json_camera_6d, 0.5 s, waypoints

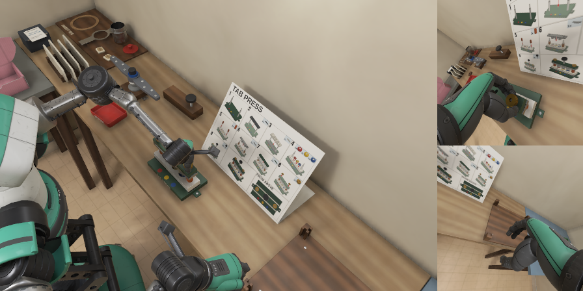R 8 307 796, 0 65 76, 91 -31 26, 50, tips 15 14 124, 24 79 126, 7 79 126, -10 40 66, -21 39 59. L -99 62 1153, 1 64 77, 4 77 -64, 25, tips 14 -24 124, 24 -63 126, 6 -65 125, -10 -40 66, -22 -39 59. Base. Camera 1064, 0 -64 -77
{"right": {"position": [0.008, 0.307, 0.796], "rotation": [-0.408, -0.697, 0.590, 0.913, -0.312, 0.263], "gripper": 0.050, "thumb": [0.015, 0.014, 0.124], "index": [0.024, 0.079, 0.126], "middle": [0.007, 0.079, 0.126], "ring": [-0.010, 0.040, 0.066], "little": [-0.021, 0.039, 0.059]}, "left": {"position": [-0.099, 0.062, 1.153], "rotation": [0.999, -0.039, 0.019, 0.042, 0.769, -0.638], "gripper": 0.025, "thumb": [0.014, -0.024, 0.124], "index": [0.024, -0.063, 0.126], "middle": [0.006, -0.065, 0.125], "ring": [-0.010, -0.040, 0.066], "little": [-0.022, -0.039, 0.059]}, "base": [0.000, 0.000, 0.000]}

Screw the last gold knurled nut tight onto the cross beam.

{"right": {"position": [0.008, 0.307, 0.796], "rotation": [-0.408, -0.697, 0.589, 0.913, -0.313, 0.262], "gripper": 0.050, "thumb": [0.015, 0.014, 0.124], "index": [0.024, 0.079, 0.126], "middle": [0.007, 0.079, 0.126], "ring": [-0.010, 0.040, 0.066], "little": [-0.021, 0.039, 0.059]}, "left": {"position": [-0.100, 0.062, 1.152], "rotation": [0.760, 0.500, -0.416, -0.650, 0.583, -0.488], "gripper": 0.006, "thumb": [0.016, -0.041, 0.121], "index": [0.023, -0.057, 0.124], "middle": [0.006, -0.057, 0.123], "ring": [-0.010, -0.040, 0.062], "little": [-0.020, -0.039, 0.056]}, "base": [0.000, 0.000, 0.000]}
